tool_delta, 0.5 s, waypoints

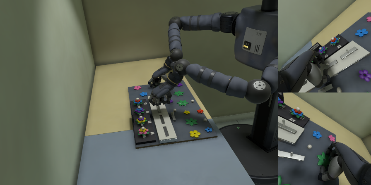R 58 661 1209, 0 100 -7, -99 0 11, 30, tips 16 16 107, 16 79 107, 6 44 74, -10 40 66, -22 39 59. L 46 612 944, 0 100 0, 100 0 9, 10, tips 18 -30 106, 18 -65 108, 6 -44 67, -10 -41 60, -22 -40 54. Camera 667, -5 49 87, 100 9 0

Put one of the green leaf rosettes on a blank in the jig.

R500500502500500500501t501498500i500500500m500500499r500500499l500500499 L450546508499500503499t500501501i500501499m500501506r500500505l501501504
